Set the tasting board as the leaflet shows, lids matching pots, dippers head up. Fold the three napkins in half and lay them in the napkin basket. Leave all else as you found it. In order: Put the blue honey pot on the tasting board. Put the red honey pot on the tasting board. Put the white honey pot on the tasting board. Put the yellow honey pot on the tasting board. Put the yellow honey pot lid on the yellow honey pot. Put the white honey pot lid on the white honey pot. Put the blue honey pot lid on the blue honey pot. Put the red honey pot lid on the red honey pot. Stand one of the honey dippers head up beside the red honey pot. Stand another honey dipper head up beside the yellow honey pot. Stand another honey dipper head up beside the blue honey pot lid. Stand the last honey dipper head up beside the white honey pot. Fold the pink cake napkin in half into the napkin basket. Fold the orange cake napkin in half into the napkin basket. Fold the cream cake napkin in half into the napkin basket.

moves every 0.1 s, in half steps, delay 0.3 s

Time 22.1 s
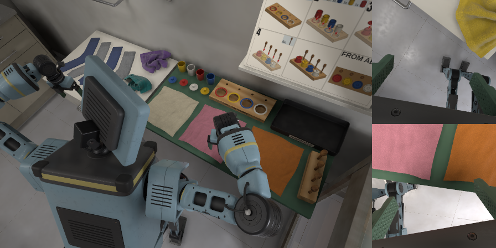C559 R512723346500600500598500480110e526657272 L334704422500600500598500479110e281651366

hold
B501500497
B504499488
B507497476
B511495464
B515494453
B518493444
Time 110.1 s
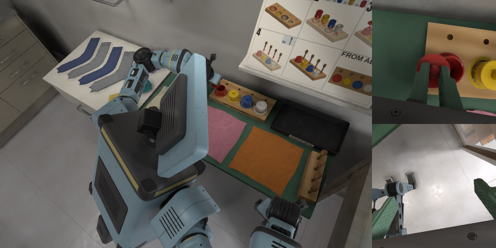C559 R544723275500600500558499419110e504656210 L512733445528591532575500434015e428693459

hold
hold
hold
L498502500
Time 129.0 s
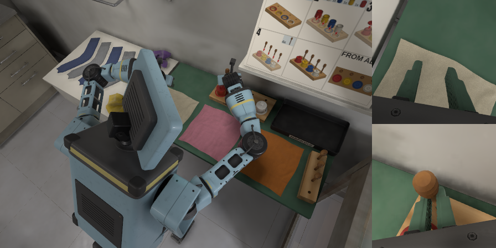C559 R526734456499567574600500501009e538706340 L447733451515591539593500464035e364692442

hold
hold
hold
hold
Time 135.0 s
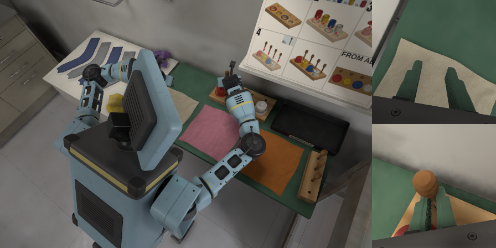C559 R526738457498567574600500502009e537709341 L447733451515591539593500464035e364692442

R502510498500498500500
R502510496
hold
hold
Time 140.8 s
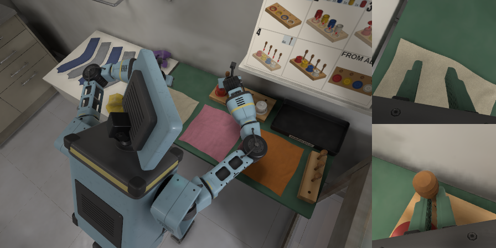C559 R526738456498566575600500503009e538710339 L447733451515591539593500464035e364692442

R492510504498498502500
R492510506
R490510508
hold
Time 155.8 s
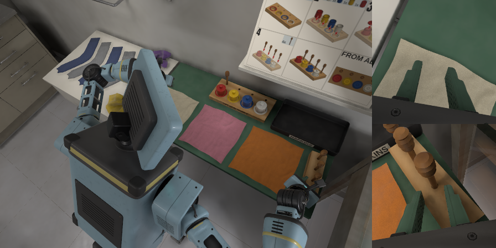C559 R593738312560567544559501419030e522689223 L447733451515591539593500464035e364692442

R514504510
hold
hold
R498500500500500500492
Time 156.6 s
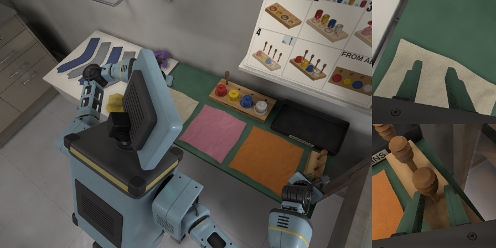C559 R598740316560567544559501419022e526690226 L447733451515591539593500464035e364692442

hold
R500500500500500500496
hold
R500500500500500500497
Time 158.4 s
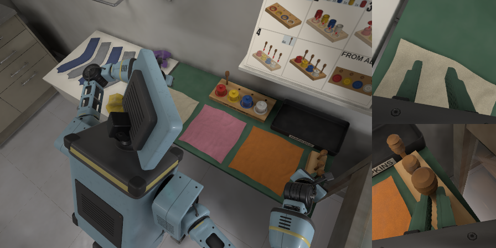C559 R596728316559567545560501420009e525690226 L447733451515591539593500464035e364692442

R459494555500480500500
R459496559500480500500
R459496561500480500500
R461498561500480500500
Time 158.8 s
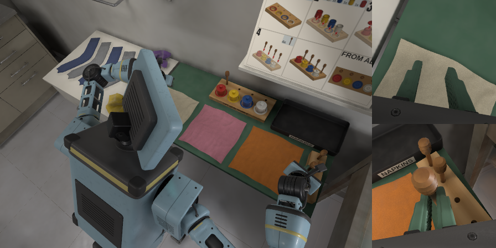C559 R588724324555567549567500425009e527690228 L447733451515591539593500464035e364692442

R461498559500480500500
R461496559500480500500
R461496559502480500500
R461498559502480502500
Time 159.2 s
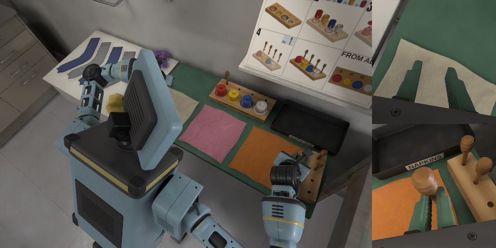C559 R580723337547567557577500436009e533692233 L447733451515591539593500464035e364692442

R461496559500480500500
R461496559500480500500
R459498559500480500500
R461498559500482500500
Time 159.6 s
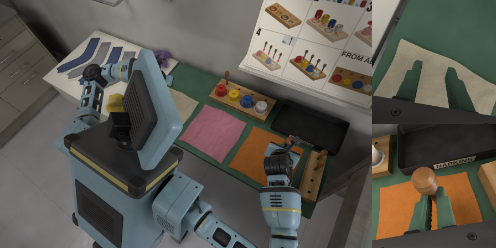C559 R570722351537567564587500450009e539694240 L447733451515591539593500464035e364692442

R465498559500484500500
R467498561500486500500
R467500561500486500500
R465500561500486500500e525508557
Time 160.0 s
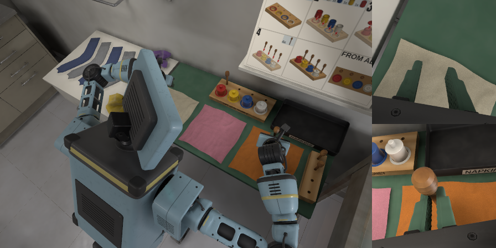C559 R563722362529567568592500461009e546698251 L447733451515591539593500464035e364692442

R467500559500486500500e519506560
R467498559502486500500e517510560
R467502561500486500500e517514558
R467498561500486500500
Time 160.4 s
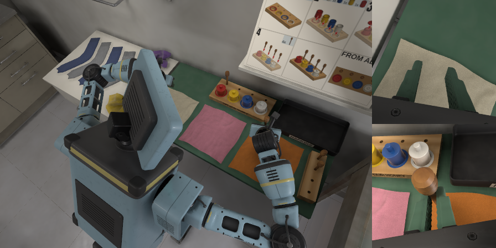C559 R556722375522567571596500471009e551701263 L447733451515591539593500464035e364692442

R465498561500486500500
R465500559502486500500
R467500559502486500500
R467500561500486500500
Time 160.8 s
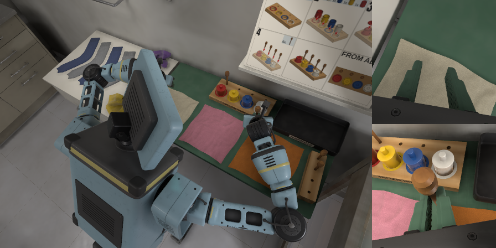C559 R549722388514567573598500481009e554703277 L447733451515591539593500464035e364692442

R469500561500488500500
R475500561500488500500
R485498562500490500500
R491498566500490500500e493498562
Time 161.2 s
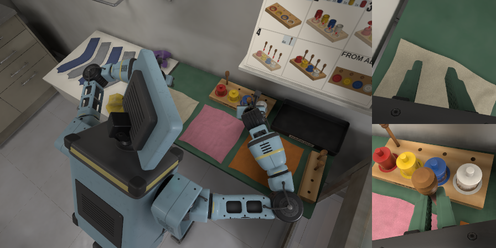C559 R542722401506567574600500492009e555706291 L447733451515591539593500464035e364692442

R495500566500492500500e491496560
R497500566502494500500
R503502564
R509502564500498500500
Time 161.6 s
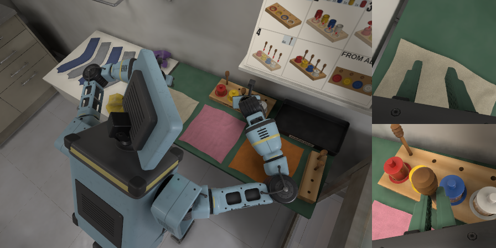C559 R539721415500567574600500499009e554706304 L447733451515591539593500464035e364692442

R511504564
R507508564
R503516562
R501526556
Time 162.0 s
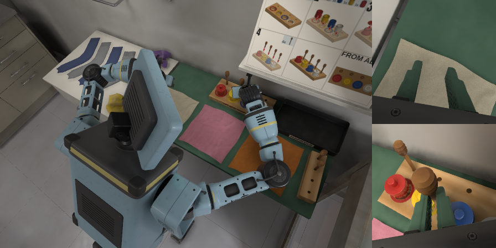C559 R540722429498567574600501502009e550706317 L447733451515591539593500464035e364692442

R499536542
R499540528
R500536516e494506508
R500526508e498502502
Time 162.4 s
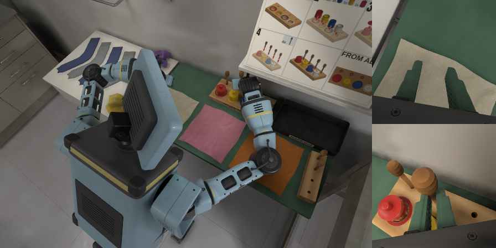C559 R541726442498567574600501502009e545708328 L447733451515591539593500464035e364692442

R500512502e498506504
Re498506502
hold
hold
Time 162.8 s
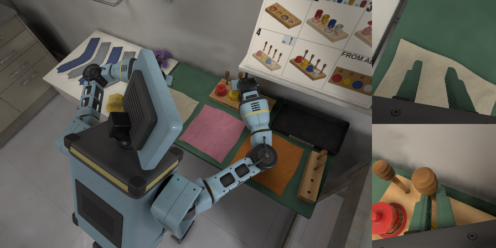C559 R541733445498567574600501502009e544710329 L447733451515591539593500464035e364692442

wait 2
R500502500
R502502498
R502504498
R502506498
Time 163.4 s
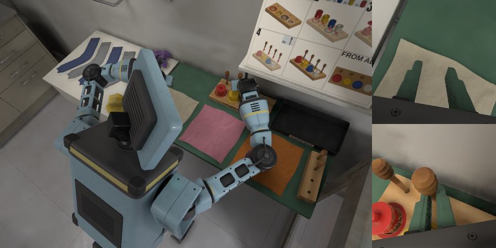C559 R541733445498567574600501502009e544710329 L447733451515591539593500464035e364692442

R500510500
R500510500
R500512500
R500512502
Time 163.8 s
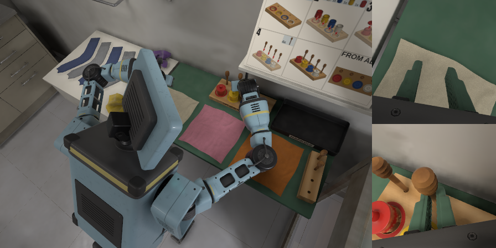C559 R541734445498567574600501502009e544711329 L447733451515591539593500464035e364692442

R500508500
R500508500
R500508500
R500508500
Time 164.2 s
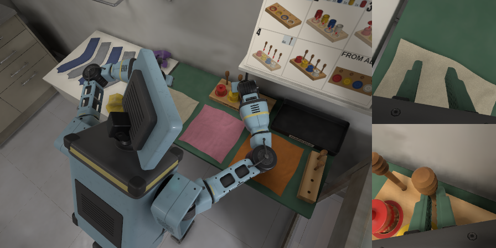C559 R541737445498567574600501502009e544712329 L447733451515591539593500464035e364692442

R500510500
R500510500
R500508500
R500512500
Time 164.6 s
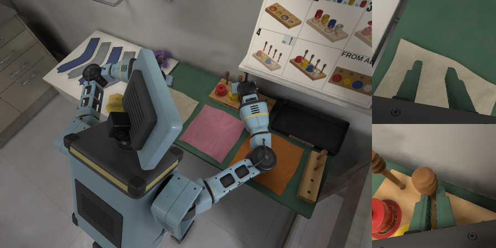C559 R541738445498567574600501502009e544713328 L447733451515591539593500464035e364692442

R500514500
R500502502500500500500
R500502502498500500500
hold
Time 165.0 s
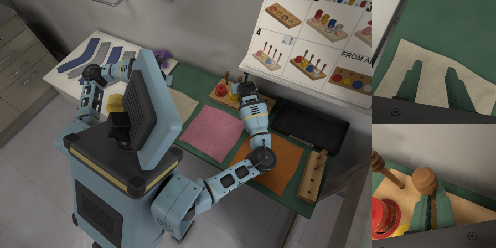C559 R541738445498566575600500502009e544713328 L447733451515591539593500464035e364692442

hold
hold
hold
hold
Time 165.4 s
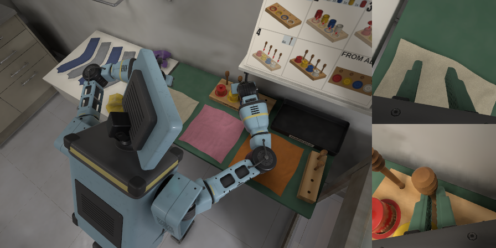C559 R541738445498567574600500502009e544713328 L447733451515591539593500464035e364692442

hold
hold
hold
hold
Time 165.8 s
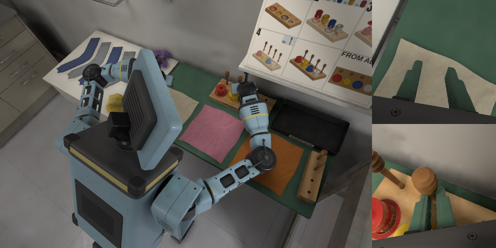C559 R541738445499567575600500502009e544713328 L447733451515591539593500464035e364692442

hold
R500502500500500500531
hold
hold
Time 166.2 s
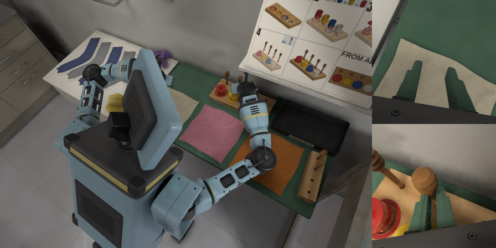C559 R541738445499567575600500502009e544713328 L447733451515591539593500464035e364692442

hold
hold
R502494494
R502486486
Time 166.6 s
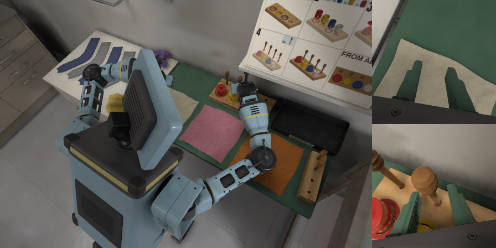C559 R541739445499567574600500502040e544713328 L447733451515591539593500464035e364692442

R501472472
R501460460
R501456456
R501458460
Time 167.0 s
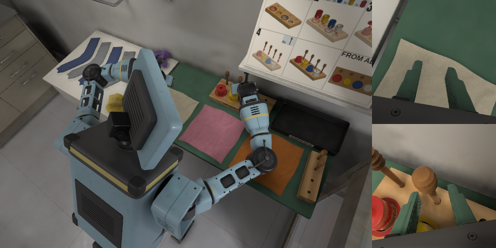C559 R541737443499567575600500502040e546712325 L447733451515591539593500464035e364692442

R499472474
R500488490
hold
hold
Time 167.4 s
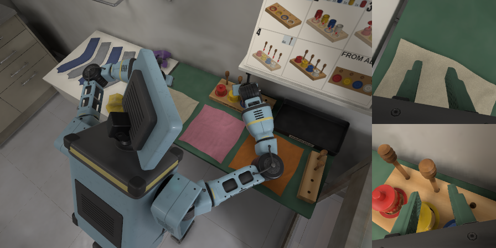C559 R542727433499567575600500502040e549709319 L447733451515591539593500464035e364692442

hold
hold
R502500480500504500500
R503498456500506500497
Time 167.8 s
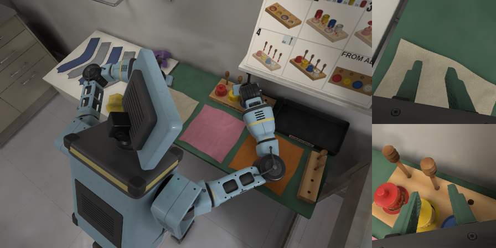C559 R542727433499567574600500502040e549709319 L447733451515591539593500464035e364692442

R507496432500508500500
R506496416498510500500e520492424
R510498410498512500500e518490416
R512500410500516500497e514490412
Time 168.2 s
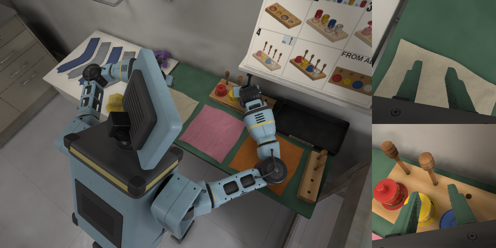C559 R542727427501567575600500499037e552709311 L447733451515591539593500464035e364692442

R518504412500518500500
R522504412500520500500
R524502411500522500500
R524502411500522500500
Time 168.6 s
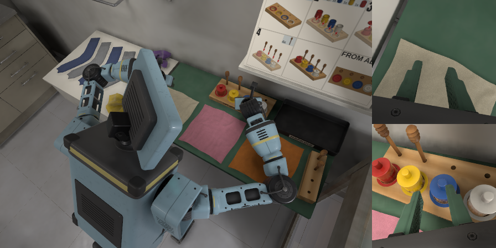C559 R544727408509567574599500488034e555707292 L447733451515591539593500464035e364692442

R524504411500522500500
R524504411498524502496
R524504409498524502500
R526504409500522500500
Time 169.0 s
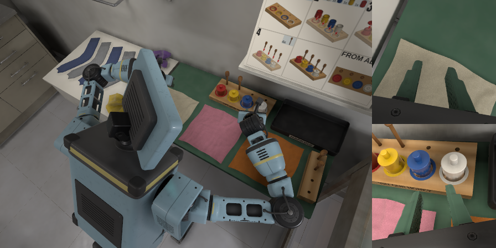C559 R549727388521566572596500472034e554705274 L447733451515591539593500464035e364692442

R534506413500522500500
R542506417500524500500
R548506419500524500500
R548506419498524500500
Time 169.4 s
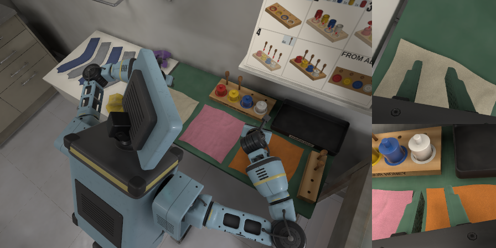C559 R554728369533567567590500456030e548700255 L447733451515591539593500464035e364692442

R548508419498524500500
R548508417500524500500e455478441
R548508417500524500500
R550506419500524500500
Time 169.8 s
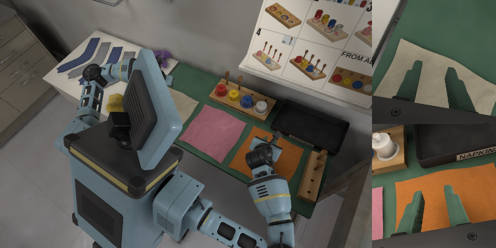C559 R564729351544567560580500441030e540693240 L447733451515591539593500464035e364692442

R557510427498520500500
R565512437500518500500
R571514445500516500500
R575514450500514500500e492500492
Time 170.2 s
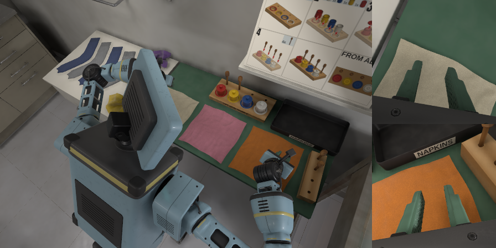C559 R575731334554567551569500428030e530689230 L447733451515591539593500464035e364692442

R569514467500510500500e504506504
R558512485500506498500e514510514
R544514503498504500500
R530512515500502500500
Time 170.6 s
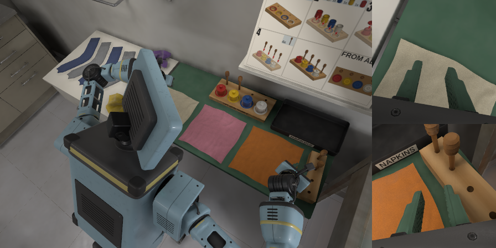C559 R590734323559567545560501420030e528688228 L447733451515591539593500464035e364692442

R516508512
hold
hold
hold
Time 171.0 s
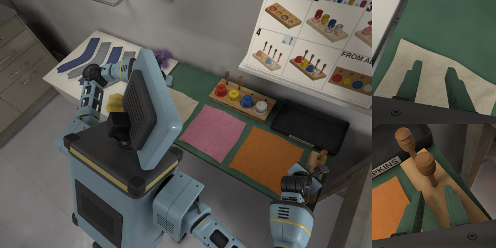C559 R599737324560567544559500419030e532690232 L447733451515591539593500464035e364692442

R508506508
R518512514
R524512518
R522508516
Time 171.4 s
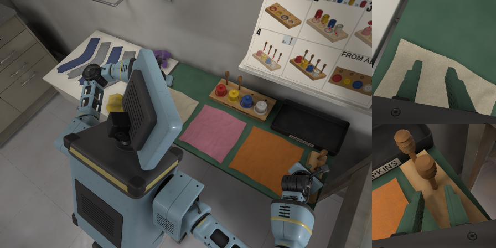C559 R600737324560567544559500419030e533690232 L447733451515591539593500464035e364692442

R512504510
hold
hold
R500500500500500500492
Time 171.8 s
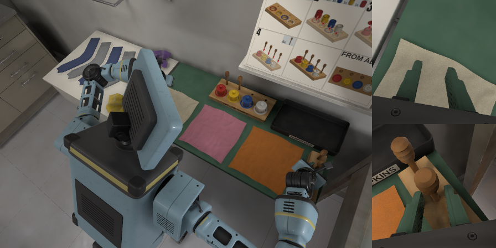C559 R604739327560567544559500419030e536692236 L447733451515591539593500464035e364692442

hold
R500500500500500500492
R500500500500500500492
hold
R500500500500500500494
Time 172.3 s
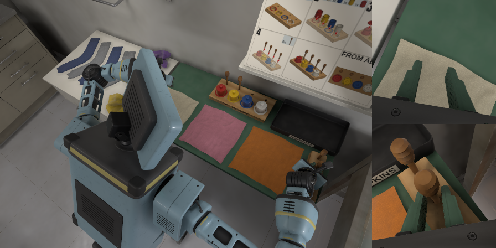C559 R604739327560567544559500419021e536692236 L447733451515591539593500464035e364692442

hold
R500500500500500500496
hold
hold
